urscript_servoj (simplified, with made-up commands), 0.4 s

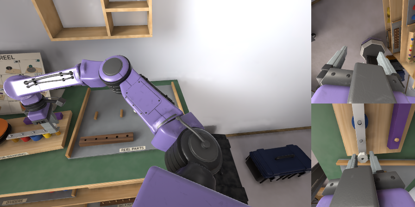R joints 107 31 59 62 -38 -93 11, 635 -261 883, 0 0 -100, 66 -75 0, 39. L joints 165 -12 -11 120 35 -57 -5, 428 276 950, 0 0 -100, 0 -100 0, 94. Torso joints 673. Base. Head -67 44. Camera 82 -75 1393, 28 -66 -70, -92 -39 0
right: servoj([1.8671, 0.5397, 1.0227, 1.0841, -0.6653, -1.6273, 0.1969])
right: rq_move(150)
left: servoj([2.8831, -0.2159, -0.1889, 2.0918, 0.6063, -1.0009, -0.0925])
left: rq_move(0)
set_torso([0.673])
set_base([0.000, 0.000, 0.0000])
set_head([-1.1685, 0.7706])

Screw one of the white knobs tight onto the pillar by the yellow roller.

right: servoj([1.7668, 0.5701, 1.2130, 1.0697, -0.7732, -1.7295, -0.8004])
left: servoj([2.8811, -0.2155, -0.1888, 2.0930, 0.6059, -0.9975, -0.0942])
set_base([0.000, 0.000, 0.0001])
set_head([-1.1658, 0.7713])
